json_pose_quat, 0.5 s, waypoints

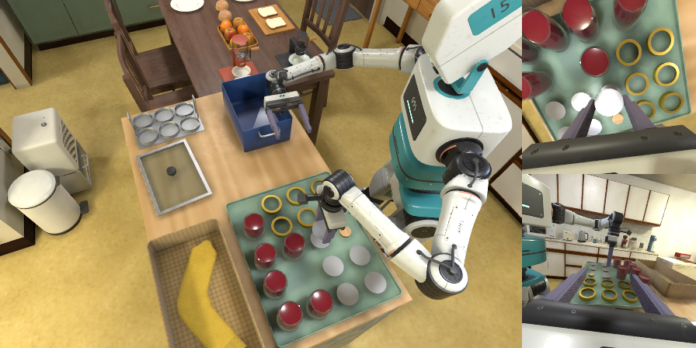R 501 -12 184, -33 94 -9, 94 33 0, 104. L 393 318 107, -1 -1 -100, 27 -96 1, 65. Base. Camera 553 795 1068, 4 -57 -82, -100 -8 0
{"right": {"position": [0.501, -0.012, 0.184], "rotation": [0.551, -0.424, -0.602, -0.392], "gripper": 0.104}, "left": {"position": [0.393, 0.318, 0.107], "rotation": [0.004, 0.991, 0.137, -0.005], "gripper": 0.065}, "base": [0.000, 0.000, 0.000]}

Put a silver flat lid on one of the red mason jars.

{"left": {"position": [0.479, 0.359, 0.135], "rotation": [0.001, 0.912, 0.410, -0.001], "gripper": 0.059}}
